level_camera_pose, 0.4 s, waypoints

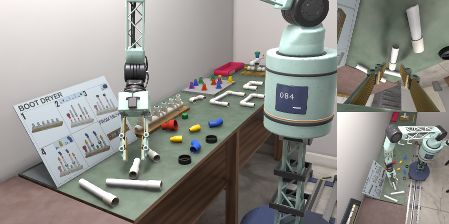R -161 582 1144, -2 79 -61, 100 0 -4, 56. Base. Camera 650, -2 34 94, 100 6 0
R460645536498579439600500496056 B500500500

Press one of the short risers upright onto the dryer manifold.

R459652530497579438600500495056
